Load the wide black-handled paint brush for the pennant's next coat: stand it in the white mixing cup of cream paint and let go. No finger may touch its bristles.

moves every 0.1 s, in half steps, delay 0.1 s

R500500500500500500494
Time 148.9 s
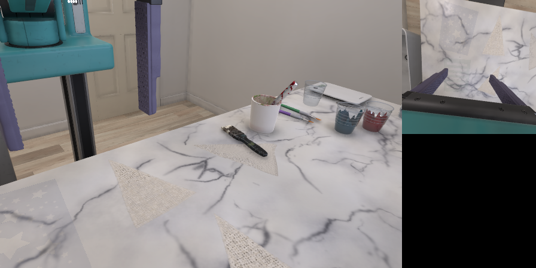C528 R474534317500600500575500566128e461471338

R511502512497500499500
R526506534493502495488
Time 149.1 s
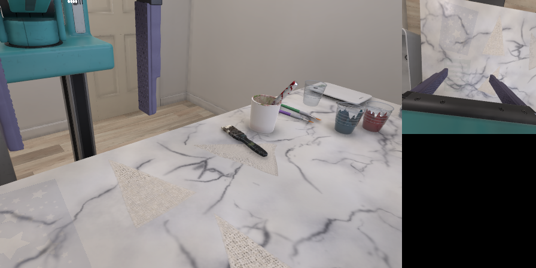C528 R474535318500600500575500566128e461471339

R543512557492504493500
R556518574492504493494
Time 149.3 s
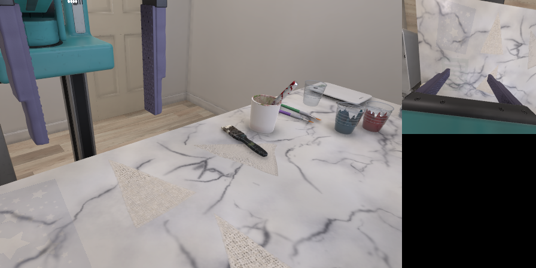C528 R477535322502600497575500566116e462472342

R563522582495504494500
R565524586497504495493
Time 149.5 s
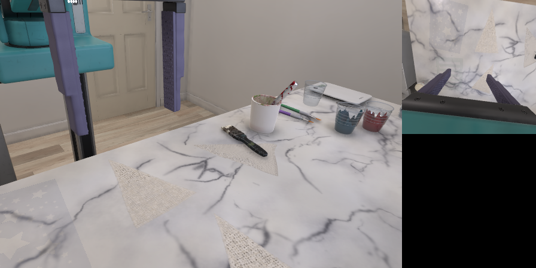C528 R483538330504600494576500565110e465474351

R563524587498504496500
R563524587499504498494
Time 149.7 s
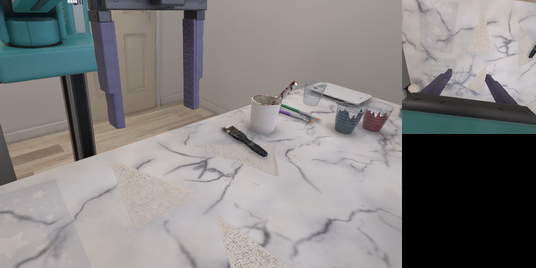C528 R490540339506600493577500563103e469476361

R565526586501504497500
R563528587503504496494
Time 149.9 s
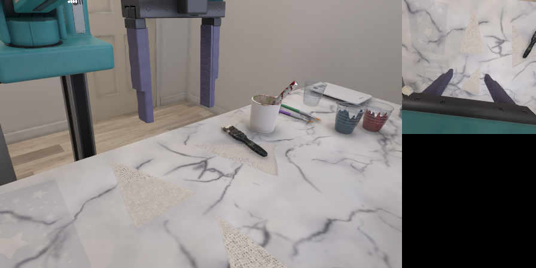C528 R497543349506600492578500562097e475478370

R561530588503504496500
R563528587501504497494
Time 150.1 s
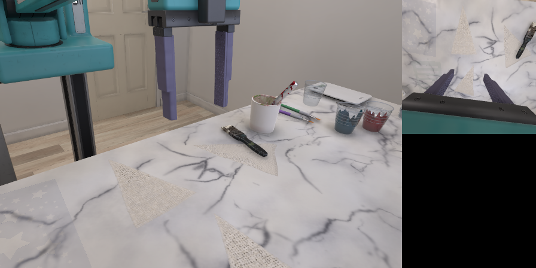C528 R505547360507599493580498561091e482483382

R563530587502504499500
R562532585504504498494
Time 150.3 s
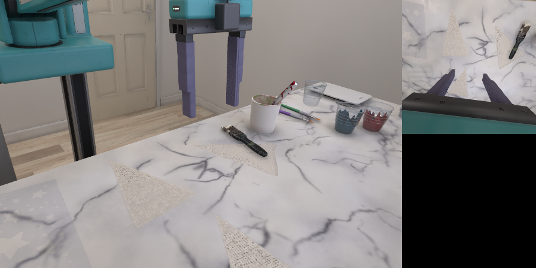C528 R510549367508599493580498560085e485484386

R559534584
R559536584504504500494
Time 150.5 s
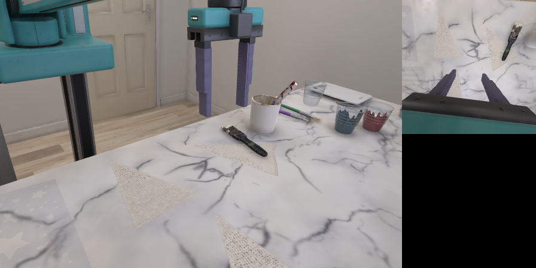C528 R517552376508599494581497558079e490487393

R560538586504504500500
R561540583504504500493
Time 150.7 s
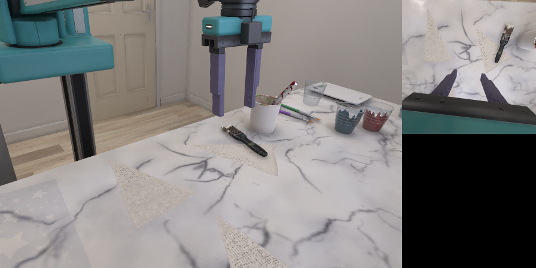C528 R523556385507600495582497557073e495490400

R558542583504504503500
R556548582504504503494
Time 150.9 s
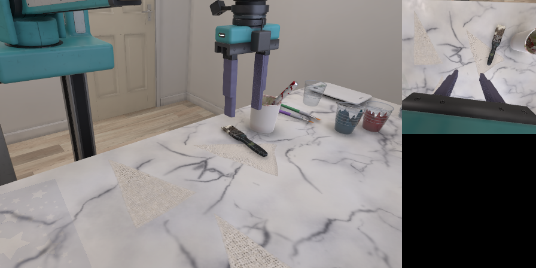C528 R529561394507600496583497556066e501494407

R554554578504506503500
R552560575505508504494
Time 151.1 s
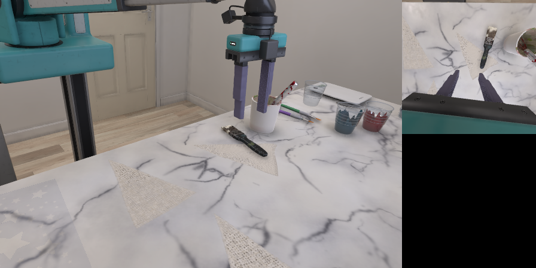C528 R535566403505600496584497554060e508498414

R540562560505506506500
R526560541505506506500
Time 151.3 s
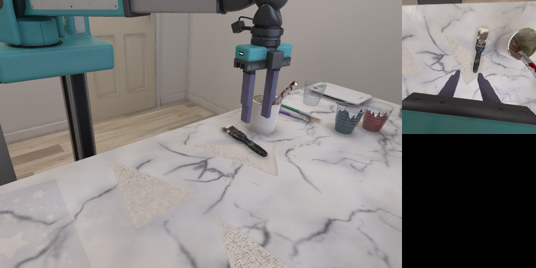C528 R540573410503600498586499552054e514503420

R512542519505504504500
R504520507
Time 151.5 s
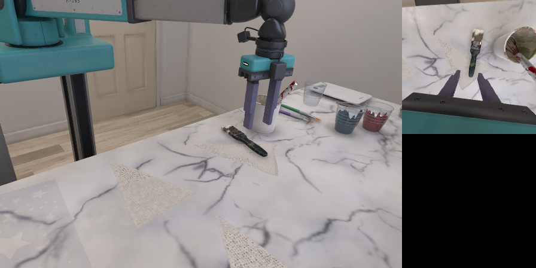C528 R542579414501600499587500550054e518509423

hold
R500498500500500500500
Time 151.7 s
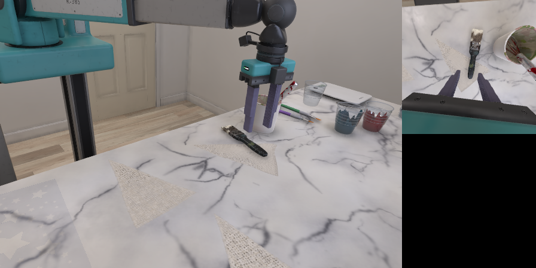C528 R543580414500600500587500550054e519511423

hold
R504514503
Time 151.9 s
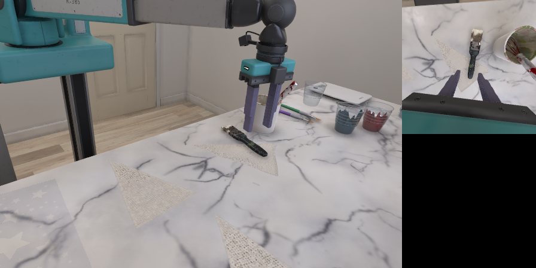C528 R543580414500600500587500550054e519511423

R509536509
R510552511
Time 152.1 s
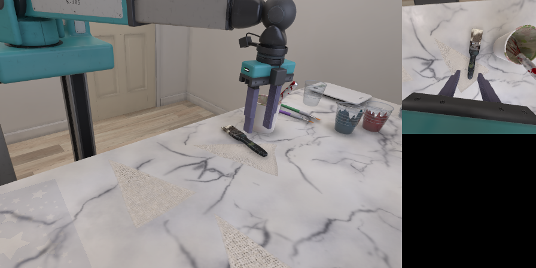C528 R543582415500600500587500550054e520512424

R505556506
R503548501
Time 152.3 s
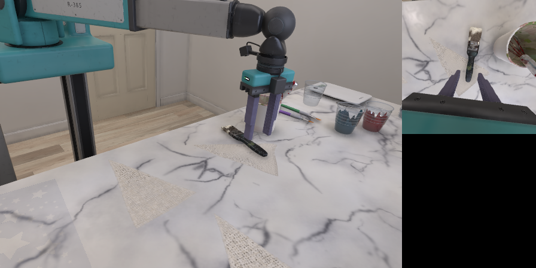C528 R544588416500600500587500550054e521516425

R500540500
R500530500
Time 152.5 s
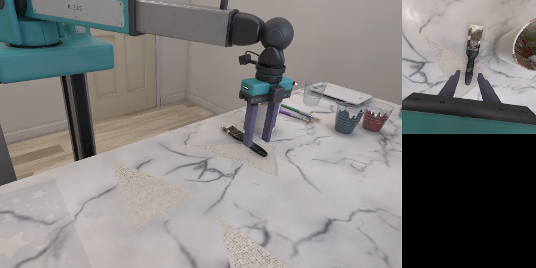C528 R544593416500600500587500550054e521521425

R500520500
R500510500
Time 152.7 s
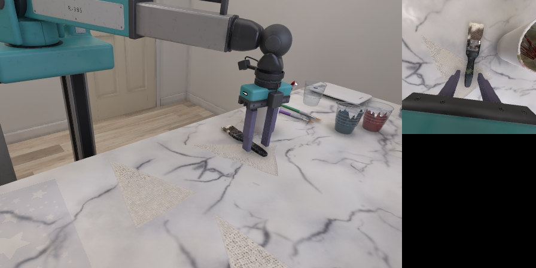C528 R544596416500600500587500550054e521524425

hold
hold
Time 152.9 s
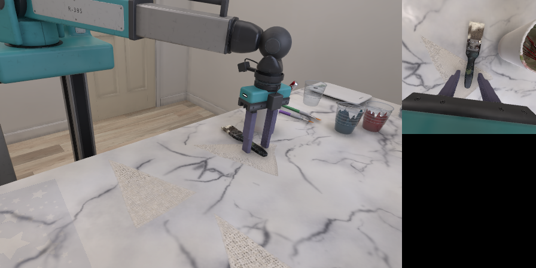C528 R544597416500600500587500550054e521525425

R500500500500500500460
R500500500500500500460
R500500500500500500460
hold
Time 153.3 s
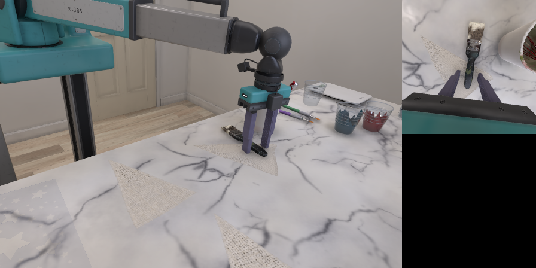C528 R544597416500600500587500550054e521525425

hold
R500500500500500500469
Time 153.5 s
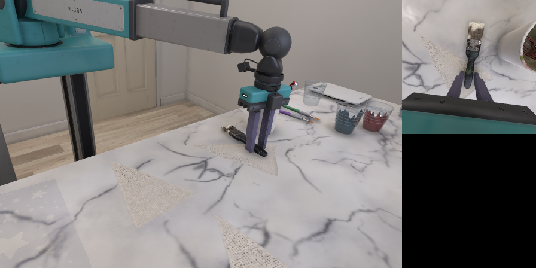C528 R544597416500600500587500550024e521525425

hold
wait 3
R503472501499498498500
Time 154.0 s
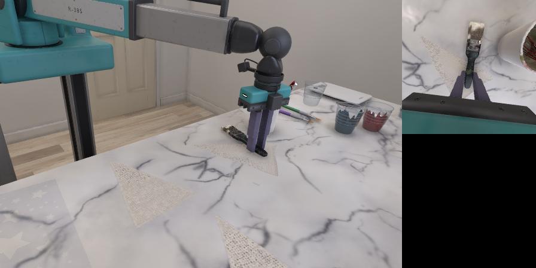C528 R544597416500600500587500550023e521525425

R508442503499496494500
R516414510497488486500
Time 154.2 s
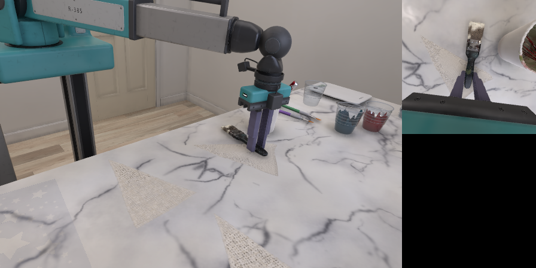C528 R545593416501600499586499551023e520520425

R525402514493482479500
R532400519493478472500
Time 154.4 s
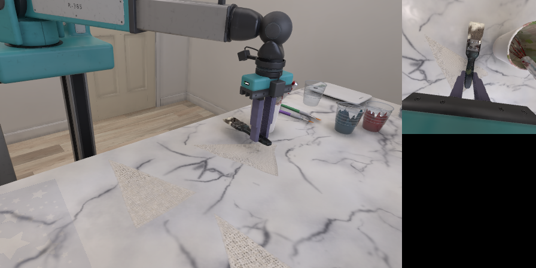C528 R546586417505600499584496553023e519516426

R534406523492476471500
R534412523491476469500
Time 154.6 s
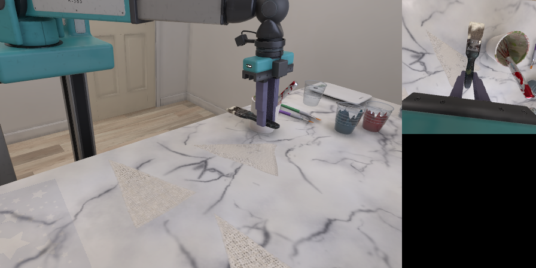C528 R550573419518598496578488562023e514504431

R535416525492476468500
R536422526493476470500
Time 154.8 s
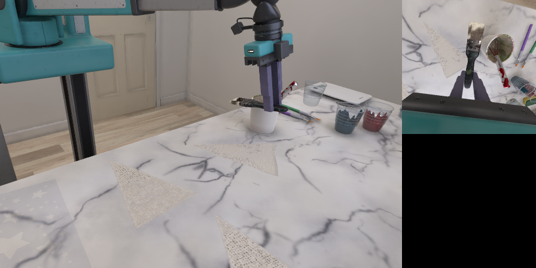C528 R553566421526596495572484567023e511501433

R534428527493476470500
R533434528492476471500
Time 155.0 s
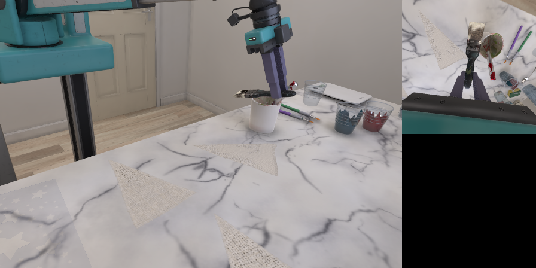C528 R557558424537593496564478574023e507496435

R531438529492476471500
R532444531493478470500
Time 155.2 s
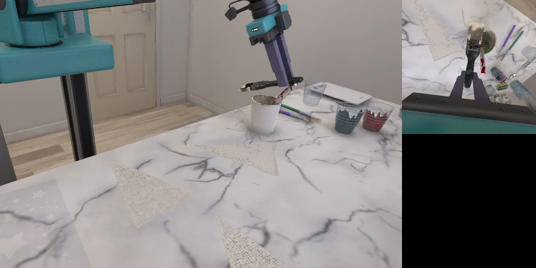C528 R560551427547588497554474580023e504493437

R529450530493478470500
R525456532493476470500
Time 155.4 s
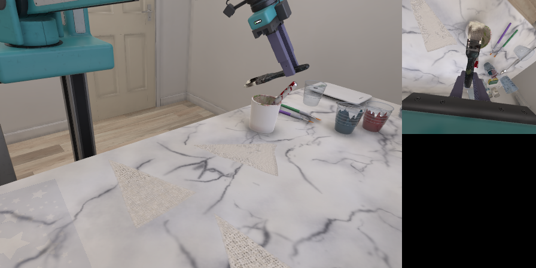C528 R564544430557582499544471585023e501491439

R523458531492476471500
R521464532492476471500
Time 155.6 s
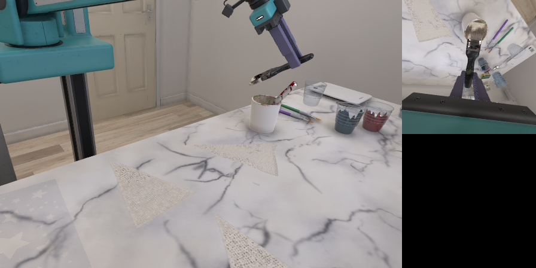C528 R566540434565576502534469589023e497491440

R519470533493476470500
R516474530493476470500
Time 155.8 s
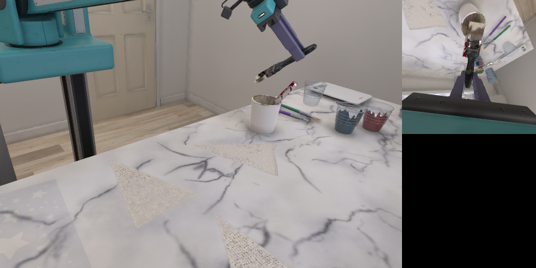C528 R569536437573568505522469592023e495492441

R512478528493476470500
R507482528493476470500
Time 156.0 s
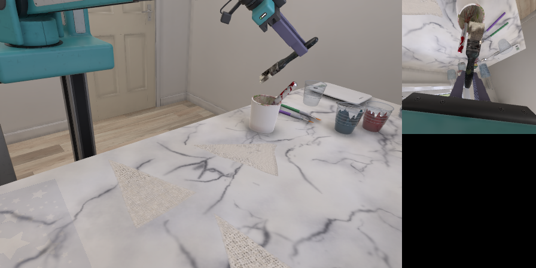C528 R571533440579560510511470595023e492495441

R504488529491476469500
R499492530491476469500
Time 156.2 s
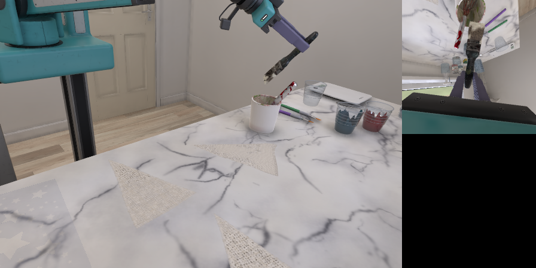C528 R571531443584551516499471596023e489498440

R496494527492476471500
R492500524492476471500
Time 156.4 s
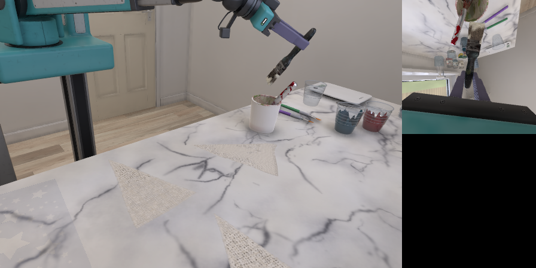C528 R572530446588542522488476596023e487503440

R490504523493476470500
R485508523493476470500
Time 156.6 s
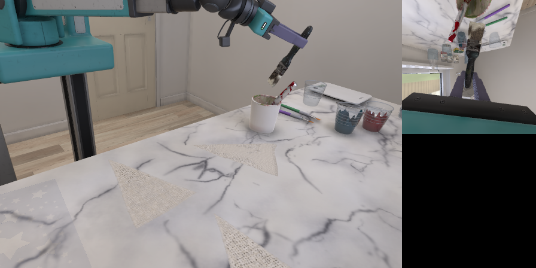C528 R571530449590534528477480595023e485508438

R480510522492476471500
R477510516493478472500
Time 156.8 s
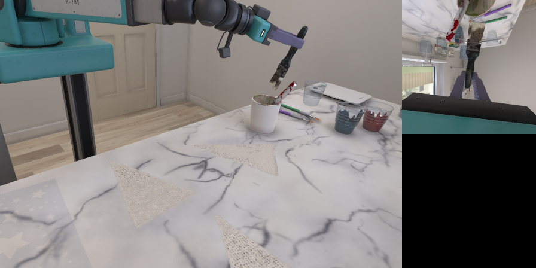C528 R569531452590524536467486593023e483514436

R477510512494480476500
R480510510494484480500
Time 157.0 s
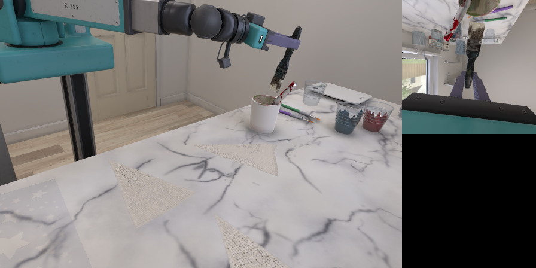C528 R566532454589514544457494590023e481522433

R484508508495488487500
R491504505
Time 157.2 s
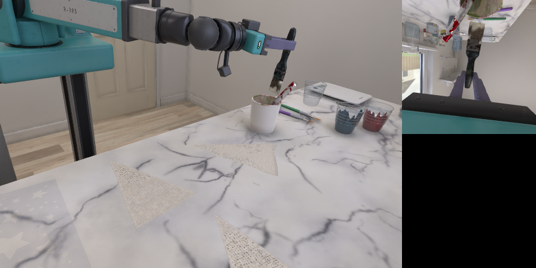C528 R565533454587510547453497588023e481524432

R496502502499498498500
R500500500
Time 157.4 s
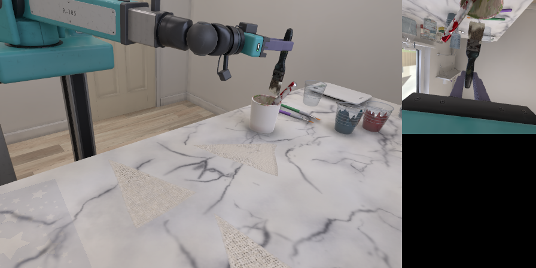C528 R563534455586508550450499587023e480526431

hold
hold
R501510497500508500500
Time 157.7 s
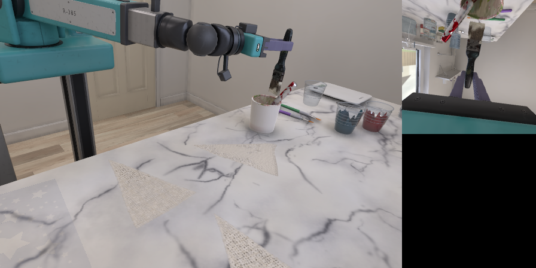C528 R563534455586508550450500587023e480526431

R502524495500514500500
R501538497498510501500
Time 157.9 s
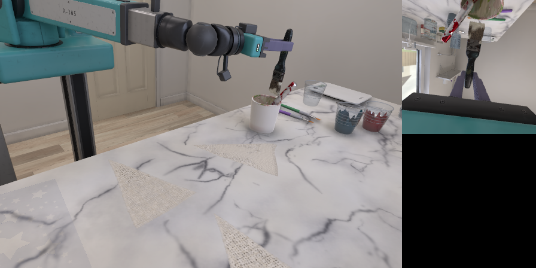C528 R564534455587508548452500588023e480527432

R502548499499504503500
R502552499499502503500
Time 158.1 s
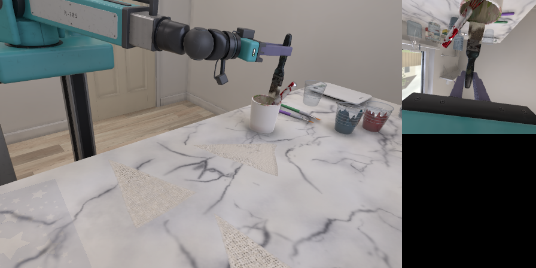C528 R564538455589508544456500590023e478529434

R503554501497500504500
R501554502497500504500
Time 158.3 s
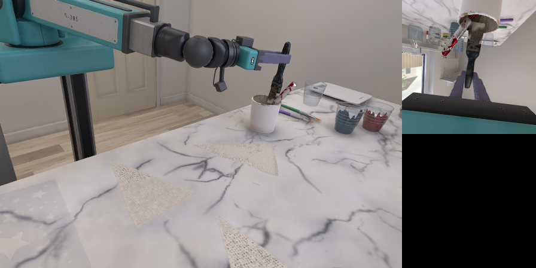C528 R564544454590509543456500590023e479534434

R503552501
R502546499499500503500
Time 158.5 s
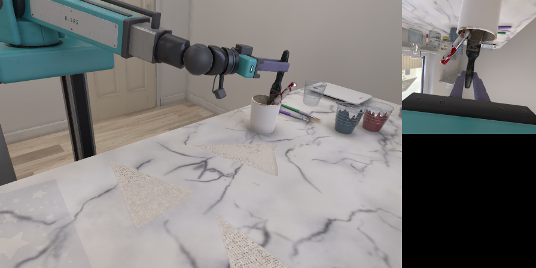C528 R564550455589511543456500590023e479538434

R500540500497500504500
R500532500
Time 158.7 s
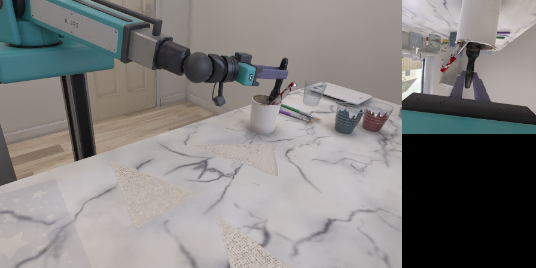C528 R564555455589511543456500590023e479541434

R501526502499500503500
R503520501
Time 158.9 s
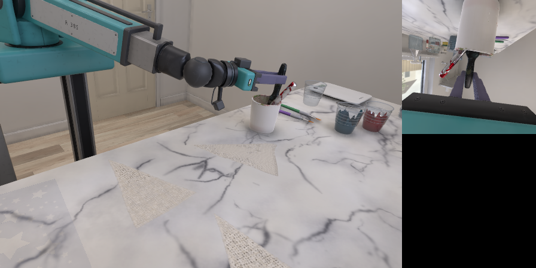C528 R564558455589513543456501590023e479544434

R500514500
R500506500
